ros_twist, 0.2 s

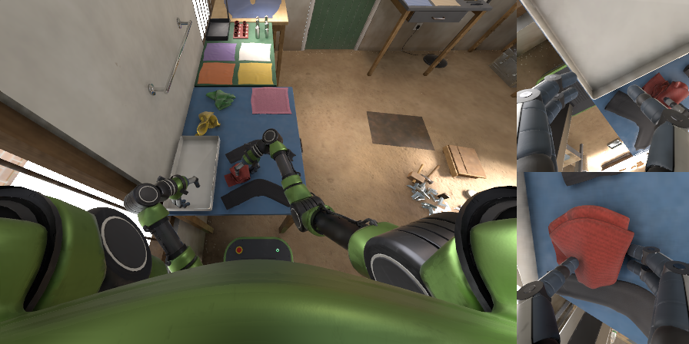R 494 69 790, -16 32 -93, 41 -84 -36, 63, tips 0 -41 145, 12 39 146, -12 40 146. L 342 285 882, 13 -7 -99, 84 -51 15, 66, tips 0 42 146, 12 -41 147, -12 -41 147. Base. Head 0 63. Camera 95 0 1575, 45 0 -89, 0 -100 0

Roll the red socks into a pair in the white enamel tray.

right_twist: {linear: {x: 0.000, y: 0.000, z: 0.000}, angular: {x: 0.00, y: 0.00, z: 0.00}}
right_gripper: {position: 0.062}
right_thumb: {thumb_x: 0.000, thumb_y: 0.011, thumb_z: 0.000}
right_index: {index_x: 0.000, index_y: -0.011, index_z: 0.001}
right_middle: {middle_x: 0.000, middle_y: -0.010, middle_z: 0.002}
left_twist: {linear: {x: 0.000, y: 0.000, z: 0.000}, angular: {x: 0.00, y: 0.00, z: 0.00}}
left_gripper: {position: 0.066}
left_thumb: {thumb_x: 0.000, thumb_y: 0.000, thumb_z: 0.000}
left_index: {index_x: 0.000, index_y: 0.000, index_z: 0.000}
left_middle: {middle_x: 0.000, middle_y: 0.000, middle_z: 0.000}
cmd_vel: {linear: {x: 0.000, y: 0.000}, angular: {z: 0.00}}
head: {pan: 0.00, tilt: 0.00}
